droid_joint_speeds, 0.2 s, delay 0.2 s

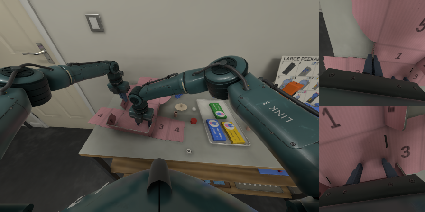R joints 97 -9 -121 69 105 -63 88, 469 83 15, 7 -2 -100, -24 -97 0, 56. L joints 93 24 -112 51 110 -72 7, 621 214 65, 3 -10 -99, -28 -96 9, 3. Torso joints 332. Base. Head 0 43. Camera 111 -1 485, 73 0 -68, 0 -100 0

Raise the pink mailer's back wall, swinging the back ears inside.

[0.00, 0.00, 0.00, 0.00, 0.00, 0.00, 0.00, 0.49, 0.24, 0.40, -0.21, 0.89, -0.34, 0.43, 0.46, 0.95, 0.001, 0.000, 0.000, 0.00, 0.00, 0.00]
